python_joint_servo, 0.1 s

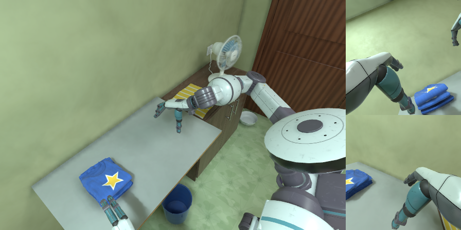R joints 120 50 -69 129 53 -85 83, 692 -80 230, 21 23 -95, 98 -7 20, 119, tips 21 -14 152, 30 128 154, 5 130 155. L joints 125 105 -109 136 -67 -24 146, 609 380 177, 82 -30 -49, -48 12 -87, 119, tips 21 14 152, 30 -128 154, 5 -130 155. Torso joints 325. Camera 267 518 970, 40 -61 -69, -84 -54 0
right.servo_j([2.089, 0.870, -1.197, 2.257, 0.929, -1.482, 1.450])
right.gripper.move(0.119)
right.move_thumb(0.021, -0.014, 0.152)
right.move_index(0.030, 0.128, 0.154)
right.move_middle(0.005, 0.130, 0.155)
left.servo_j([2.188, 1.836, -1.909, 2.379, -1.163, -0.424, 2.552])
left.gripper.move(0.119)
left.move_thumb(0.021, 0.014, 0.152)
left.move_index(0.030, -0.128, 0.154)
left.move_middle(0.005, -0.130, 0.155)
torso.move(0.325)

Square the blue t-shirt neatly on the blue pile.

finish()
